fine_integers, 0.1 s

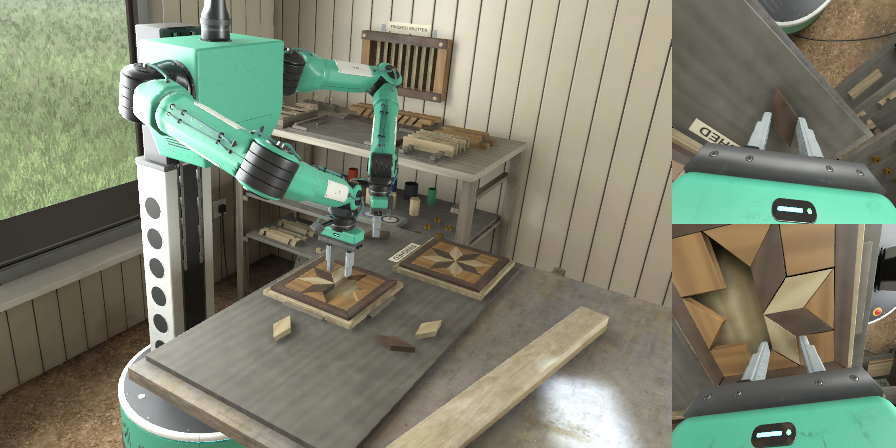R 431 52 775, -1 0 -100, -100 0 1, 44. L 365 356 765, 0 -1 -100, -55 84 0, 37. Base. Camera 1193 -1166 1511, -50 78 -39, 83 56 5
43079,5225,77462,22205,-22158,-82,4425,36528,35603,76467,8951,-30079,71,3725,0,0,0

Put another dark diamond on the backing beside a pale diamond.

43186,3912,78887,22490,-21863,58,5025,36772,34940,79160,8952,-30074,61,3140,7,1,3
